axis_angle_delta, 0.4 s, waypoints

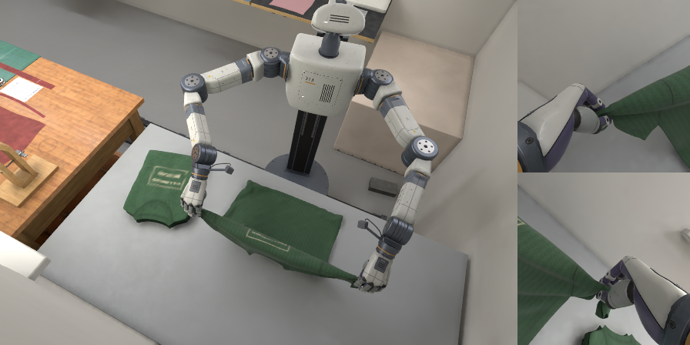R 726 -319 215, 26 0 -97, 97 1 26, 1, tips 13 36 125, 21 52 126, 3 53 126, -13 48 122, -27 49 109. L 820 282 226, 24 -14 -96, -95 16 -26, 0, tips 15 -40 125, 22 -51 126, 5 -49 127, -12 -46 122, -28 -49 109. Base. Camera 1175 -3 1299, -53 -12 -84, -27 96 4

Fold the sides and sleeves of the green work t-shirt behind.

right position: 2.8 -0.6 -2.7; gripper: 0.0; thumb: 0.7 4.3 -2.4; index: -0.3 -2.5 -1.3; middle: 0.2 -1.4 -0.7; ring: 0.0 -0.1 0.0; little: 0.0 0.0 0.0
left position: 2.7 -0.4 -3.1; rotation: 0.89 -0.44 0.09 0.6; thumb: 0.6 -4.1 -2.4; index: -0.4 2.6 -1.3; middle: 0.0 1.4 -0.8; ring: 0.0 0.0 0.0; little: 0.0 0.0 0.0
base: 0.0 0.0 0.0
